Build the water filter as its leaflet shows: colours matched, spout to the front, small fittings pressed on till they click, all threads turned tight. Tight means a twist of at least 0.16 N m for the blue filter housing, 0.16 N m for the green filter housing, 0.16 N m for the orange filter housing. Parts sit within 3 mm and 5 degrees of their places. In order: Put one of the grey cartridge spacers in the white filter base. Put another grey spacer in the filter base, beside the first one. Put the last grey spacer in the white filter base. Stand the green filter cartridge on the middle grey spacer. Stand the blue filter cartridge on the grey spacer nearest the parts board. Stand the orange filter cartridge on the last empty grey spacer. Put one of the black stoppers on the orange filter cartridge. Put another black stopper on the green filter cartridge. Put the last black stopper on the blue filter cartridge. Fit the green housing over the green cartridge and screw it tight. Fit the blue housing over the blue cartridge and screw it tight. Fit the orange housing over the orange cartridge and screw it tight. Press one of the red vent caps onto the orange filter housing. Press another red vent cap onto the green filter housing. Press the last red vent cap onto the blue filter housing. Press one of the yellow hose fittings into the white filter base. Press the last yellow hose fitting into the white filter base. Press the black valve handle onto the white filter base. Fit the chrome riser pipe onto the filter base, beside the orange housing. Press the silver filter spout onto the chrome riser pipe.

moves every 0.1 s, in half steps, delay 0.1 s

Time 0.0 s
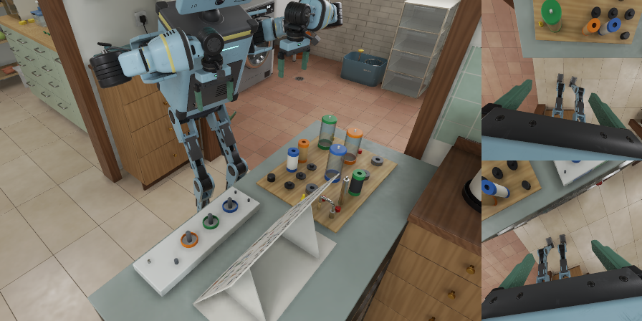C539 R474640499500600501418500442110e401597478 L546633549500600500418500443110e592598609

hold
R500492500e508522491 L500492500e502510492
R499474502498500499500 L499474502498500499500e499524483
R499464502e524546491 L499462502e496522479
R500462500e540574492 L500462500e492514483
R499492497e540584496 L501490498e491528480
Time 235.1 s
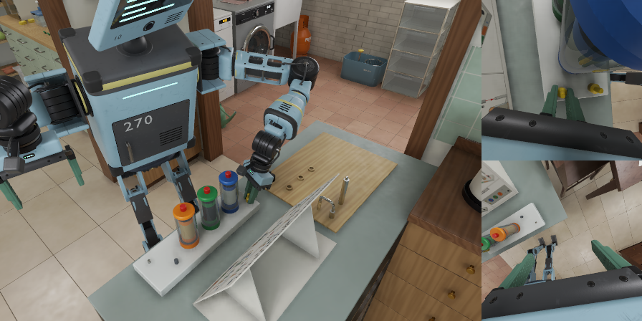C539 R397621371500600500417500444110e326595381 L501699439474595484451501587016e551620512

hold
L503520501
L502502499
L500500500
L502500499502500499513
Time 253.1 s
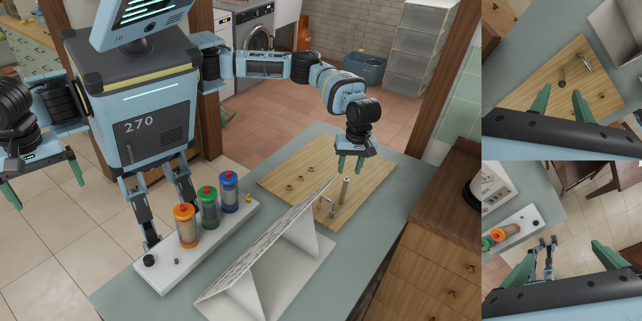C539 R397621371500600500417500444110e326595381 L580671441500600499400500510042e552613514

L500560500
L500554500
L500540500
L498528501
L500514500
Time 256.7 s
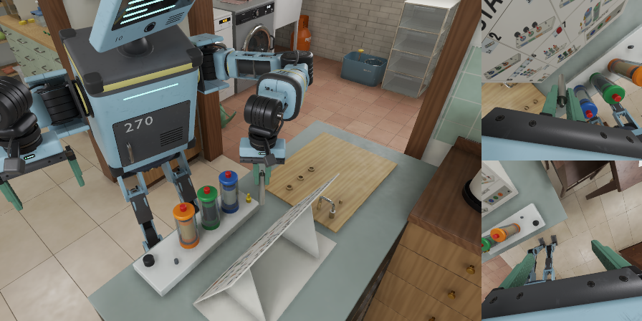C539 R397621371500600500417500444110e326595381 L507650408500600501401500510017e538601479

L404518454e446506435
L403520457e442510435
L403518457e437508439
L405516455e429504441
L405518455
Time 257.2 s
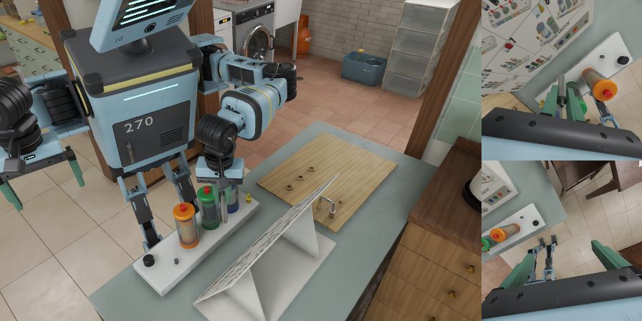C539 R397621371500600500417500444110e326596381 L481655396500600501400500510017e523603461

L405520455
L405526455
L412536458
L423552465
L451554477e449526479
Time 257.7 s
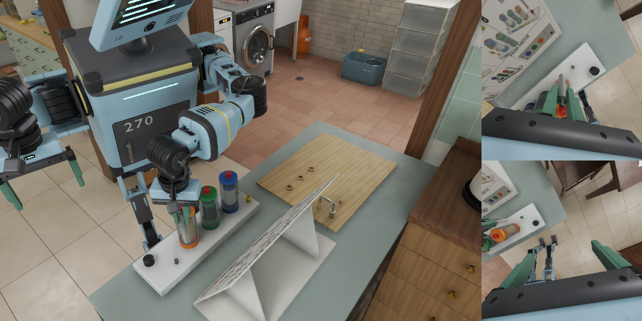C539 R397621371500600500417500444110e326595381 L455662384500600501400500510017e500607447

L476546490e474518491
L495526496
hold
hold
hold
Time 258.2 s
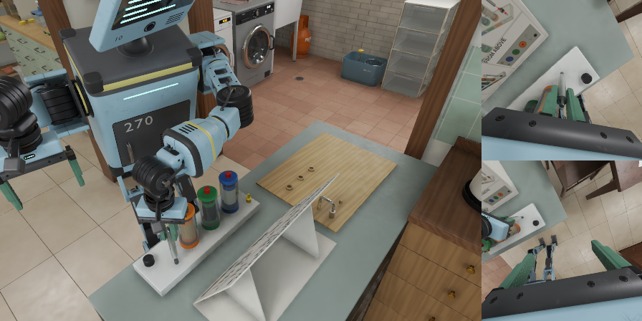C539 R397621371500600500417500444110e326595381 L448671381500600501400500510017e493611444

L500510500
L500524500
L500536500
L500538500
L498536501
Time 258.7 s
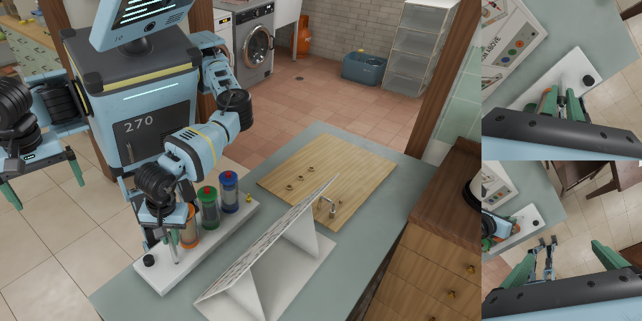C539 R397621371500600500417500444110e326595381 L448677381500600501400500510017e493614444

L498532501
L500532500
L500540500
hold
L501540502
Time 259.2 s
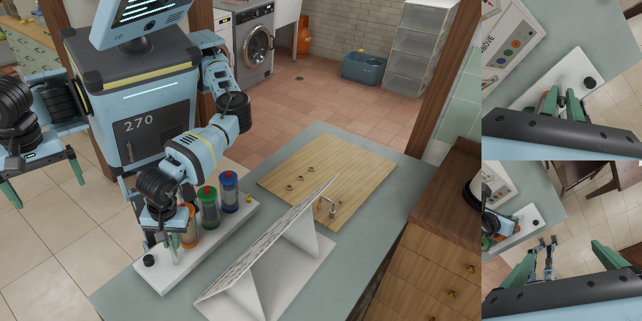C539 R397621371500600500417500444110e326595381 L448680381500600500401500510018e492617444

hold
hold
L501516502
L500500500
L500498500
